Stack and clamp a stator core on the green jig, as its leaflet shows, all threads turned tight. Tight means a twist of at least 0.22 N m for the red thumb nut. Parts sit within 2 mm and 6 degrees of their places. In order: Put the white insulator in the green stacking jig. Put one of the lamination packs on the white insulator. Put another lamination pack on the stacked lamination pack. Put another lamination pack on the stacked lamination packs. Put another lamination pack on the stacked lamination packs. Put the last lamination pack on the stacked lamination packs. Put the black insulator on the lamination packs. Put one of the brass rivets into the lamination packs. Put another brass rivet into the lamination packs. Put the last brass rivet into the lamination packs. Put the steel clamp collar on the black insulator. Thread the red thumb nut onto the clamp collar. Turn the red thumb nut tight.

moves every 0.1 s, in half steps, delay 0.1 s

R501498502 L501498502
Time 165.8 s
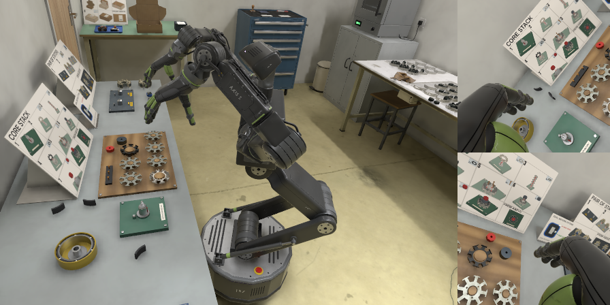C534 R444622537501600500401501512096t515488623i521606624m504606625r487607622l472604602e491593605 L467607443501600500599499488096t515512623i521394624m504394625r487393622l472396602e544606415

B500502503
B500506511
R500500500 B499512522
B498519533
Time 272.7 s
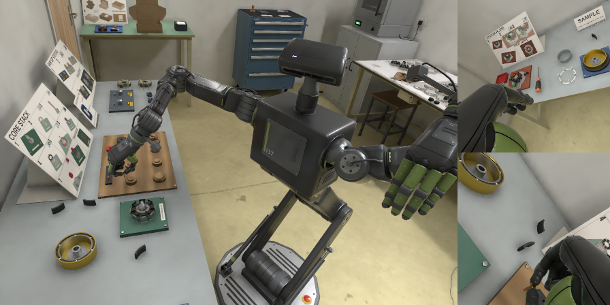C534 R429674451492599509421499439000t517535606i519554608m507543571r490541562l478540557e457614538 L584585350501600500576499565096t515512623i521394624m504394625r487393622l472396602e657584388

R563498433499476498500e485484450
R541498456498484499500
R522500477498492499500
R510500491
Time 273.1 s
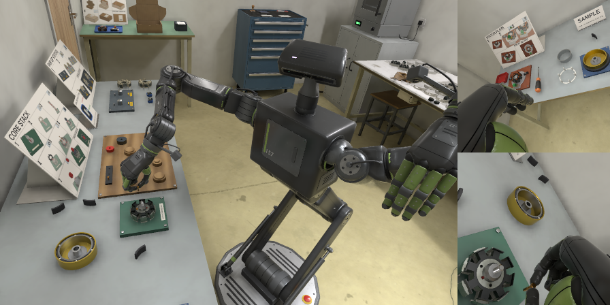C534 R439674441491599508429499429000t517535606i519554608m507543571r490541562l478540557e454611530 L584585350501600500576499565096t515512623i521394624m504394625r487393622l472396602e657584388

R502498499500498500500
R499498502
hold
hold
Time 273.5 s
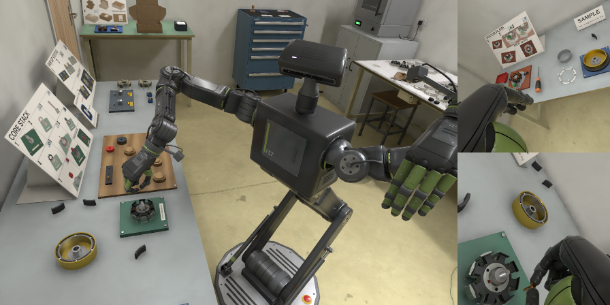C534 R440674440491599508430499428000t517535606i519554608m507543571r490541562l478540557e454611530 L584585350501600500576499565096t515512623i521394624m504394625r487393622l472396602e657584388

hold
R510498484496500499500
R522498468492500500500
R527498458492500500500
R527500458491500498500
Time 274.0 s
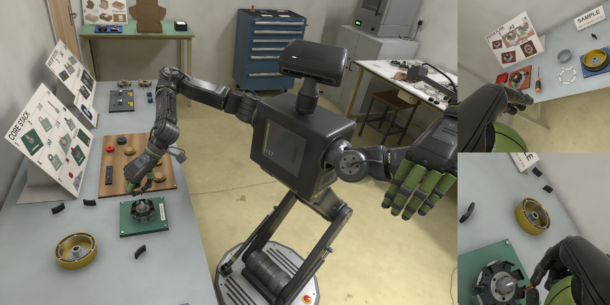C534 R443673435491600503430496428000t517535606i519554608m507543571r490541562l478540557e453611526 L584585350501600500576499565096t515512623i521394624m504394625r487393622l472396602e657584388

R518508470
R509522487
R501536498498500501500
R501546502e496516495
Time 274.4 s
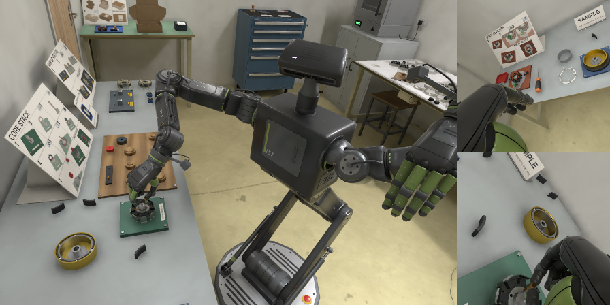C534 R446678430492600501430495429000t517535606i519554608m507543571r490541562l478540557e452614521 L584585350501600500576499565096t515512623i521394624m504394625r487393622l472396602e657584388

R501536502
R499516502
hold
R501500502
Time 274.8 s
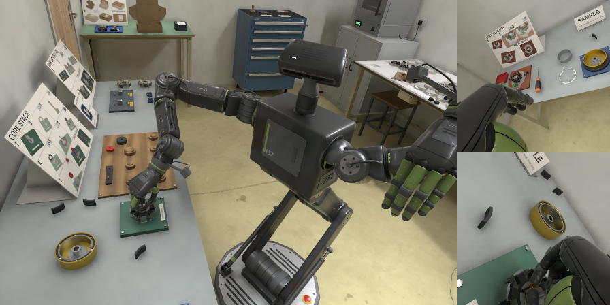C534 R446683430492600500430494429000t517535606i519554608m507543571r490541562l478540557e452615521 L584585350501600500576499565096t515512623i521394624m504394625r487393622l472396602e657584388

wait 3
R498500501
R498502501
R499504502
R499502502
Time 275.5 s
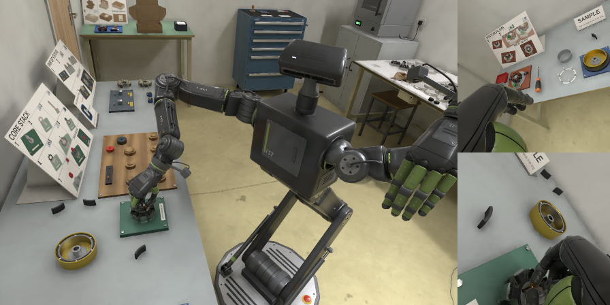C534 R446684430492600500430494429000t517535606i519554608m507543571r490541562l478540557e451616521 L584585350501600500576499565096t515512623i521394624m504394625r487393622l472396602e657584388

R496502501
hold
R498502501
hold
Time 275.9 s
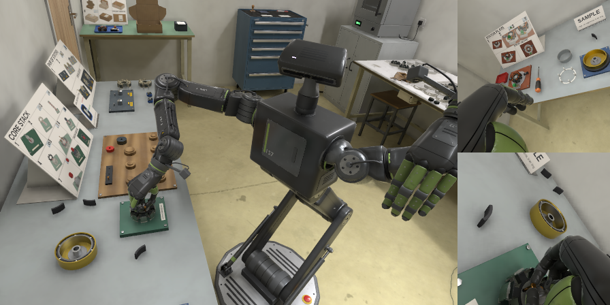C534 R445684430492600500430494429000t517535606i519554608m507543571r490541562l478540557e451616521 L584585350501600500576499565096t515512623i521394624m504394625r487393622l472396602e657584388

hold
R501508502t500501500
R501514502t500501500i500499500
R501514504t500499500i500501500
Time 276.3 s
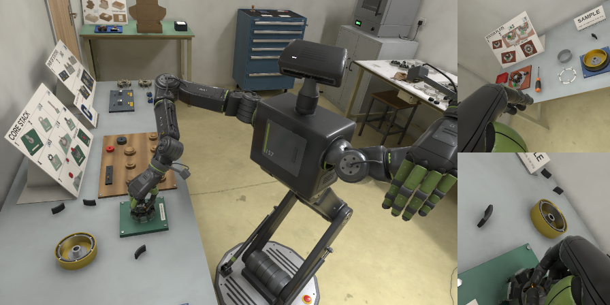C534 R446685430491600500430494429000t518535606i519554608m507543569r490541562l478540557e451617520 L584585350501600500576499565096t515512623i521394624m504394625r487393622l472396602e657584388

Rt500496501i500503500
Rt500494501i499506500
R496504507i499505500
R496488507t500500499
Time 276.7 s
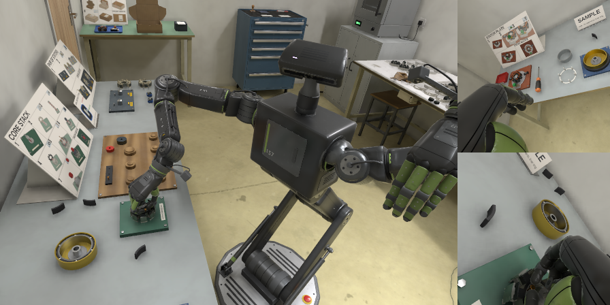C534 R446686430491600500430494428005t517531607i518558608m507544569r490541562l478540557e451617520 L585585350501600500576499565096t515512623i521394624m504394625r487393622l472396602e657584388

R496468507
R497454505i500501500
R495450506i500502500m500500502r500500502l500500501
R481460520502506499500i500502499e506480521
